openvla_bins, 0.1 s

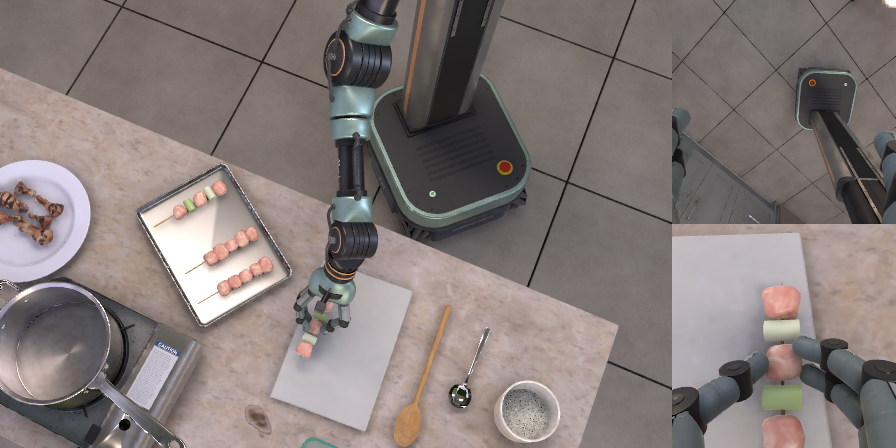R -39 196 1549, -30 72 63, -91 -41 4, 19, tips 0 -19 145, 12 14 146, -12 18 147. L 761 -463 1306, 0 33 94, -93 34 -12, 126, tips 0 75 145, 12 -74 147, -12 -74 147. Camera 1585, 0 -34 -94

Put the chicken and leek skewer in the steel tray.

128 127 126 128 128 128 7 128 128 128 128 128 128 128 127 128 128 128 128 128 128 128 255 128 128 128 128 128 128 128 128 128
